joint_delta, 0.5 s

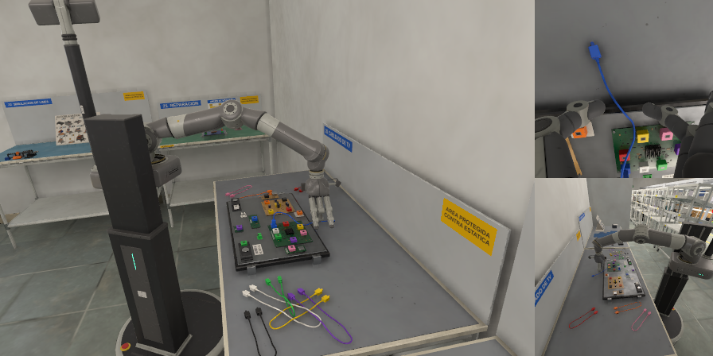R joints 62 75 -41 54 21 73 39, 169 -724 68, -6 -3 -100, -91 -40 7, 55, tips 0 -40 163, 30 125 157, 0 38 165, -30 125 157. Torso joints 881. Base. Camera -1065 -987 739, 87 34 -36, 34 -94 -6

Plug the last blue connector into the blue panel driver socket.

R493452487509465551484501t500500500i500500500m500501500r500499500 B500500500
